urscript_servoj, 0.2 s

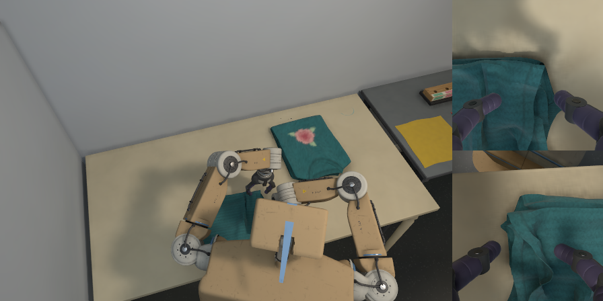R joints 113 -13 -104 100 -63 16 93, 275 34 60, -4 9 -100, -37 92 10, 54, tips 0 -36 146, 0 35 147. L joints 115 -7 -128 71 -64 35 -81, 443 112 60, -4 10 -99, 38 -92 -11, 54, tips 0 35 146, 0 -35 147. Torso joints 404. Base. Camera -357 51 1409, 59 14 -80, 21 -98 -3
servoj([1.9665, -0.2189, -1.8102, 1.7459, -1.1003, 0.2717, 1.6179]) # right
rq_move(146) # right
set_thumb([0.000, -0.036, 0.146]) # right
set_index([0.000, 0.035, 0.147]) # right
servoj([2.0143, -0.1220, -2.2416, 1.2468, -1.1145, 0.6045, -1.4128]) # left
rq_move(147) # left
set_thumb([0.000, 0.035, 0.146]) # left
set_index([0.000, -0.035, 0.147]) # left
set_torso([0.404])
set_base([0.000, 0.000, 0.0000])

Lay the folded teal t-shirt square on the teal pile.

servoj([1.9460, -0.2225, -1.8254, 1.7475, -1.0932, 0.2499, 1.6174]) # right
rq_move(145) # right
servoj([1.9928, -0.1279, -2.2487, 1.2364, -1.1051, 0.5917, -1.4108]) # left
rq_move(146) # left
set_thumb([0.000, 0.036, 0.146]) # left
set_index([0.000, -0.034, 0.147]) # left
set_base([0.000, 0.000, -0.0006])
